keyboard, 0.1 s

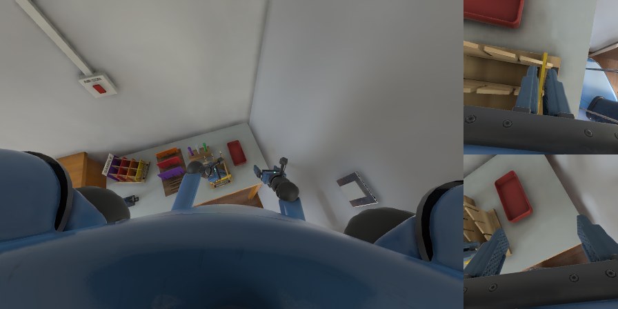R 168 720 273, -14 73 67, 99 16 4, 94. L -50 835 283, 50 85 18, 34 0 -94, 13. Base. Camera 924, 0 90 44, 100 0 0

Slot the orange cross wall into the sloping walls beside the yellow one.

L> a20 r11 w10 z9
